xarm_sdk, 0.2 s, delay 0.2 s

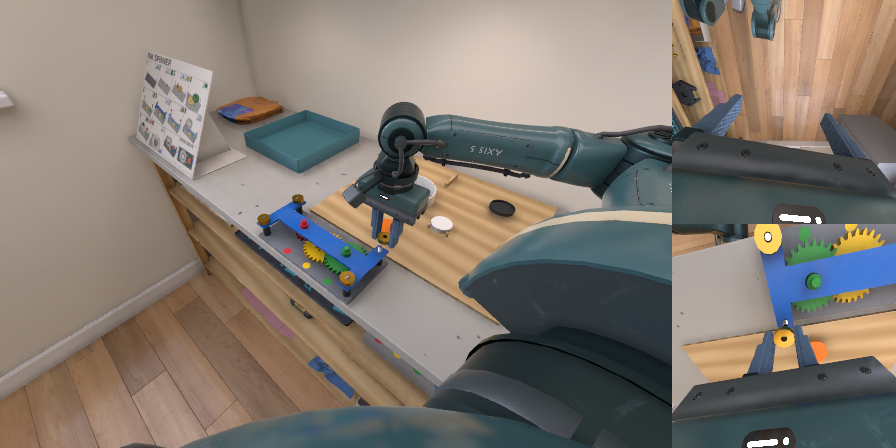R 350 -348 85, 0 -1 -100, 97 25 0, 27. L 290 269 150, 0 0 -100, 0 100 0, 110. Base. Head -36 42. Camera 97 -49 456, 60 -44 -67, -59 -81 0
right.set_servo_cartesian([349.6, -347.8, 84.6, 180.0, 0.5, 104.5])
right.set_gripper_position(207)
left.set_servo_cartesian([289.7, 268.9, 150.1, 180.0, 0.0, -180.0])
left.set_gripper_position(850)
base.move(0.0, 0.0, 0.0)
head.move(-36.0, 41.8)

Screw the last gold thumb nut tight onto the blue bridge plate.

right.set_servo_cartesian([351.5, -341.9, 81.6, 179.5, 0.2, 106.9])
right.set_gripper_position(108)
left.set_servo_cartesian([289.5, 268.8, 150.2, 180.0, 0.0, -180.0])
base.move(0.1, 0.1, 0.0)
